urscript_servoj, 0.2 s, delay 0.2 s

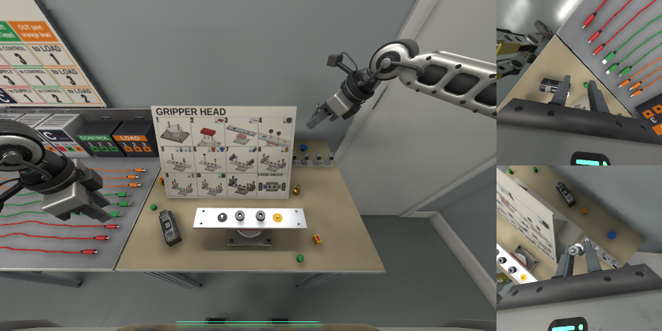R joints 88 53 -85 95 -86 64 -10, 540 -194 1076, 33 38 -87, 77 -64 1, 21. L joints 89 90 -100 130 -97 82 163, 301 350 990, 0 0 -100, 84 54 0, 34. Torso joints 490. Base. Head 0 49. Camera 118 0 1360, 66 0 -75, 0 -100 0
servoj([1.5428, 0.9279, -1.4879, 1.6536, -1.5065, 1.1142, -0.1745]) # right
rq_move(206) # right
servoj([1.5586, 1.5692, -1.7373, 2.2658, -1.6863, 1.4284, 2.8487]) # left
rq_move(176) # left
set_torso([0.490])
set_base([0.000, 0.000, 0.0000])
set_head([0.0000, 0.8510])

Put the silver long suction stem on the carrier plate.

servoj([1.5476, 0.9582, -1.5010, 1.9153, -1.4751, 1.1096, -0.1824]) # right
rq_move(255) # right
servoj([1.5581, 1.5686, -1.7378, 2.2658, -1.6878, 1.4280, 2.8496]) # left
set_head([-0.0002, 0.8499])
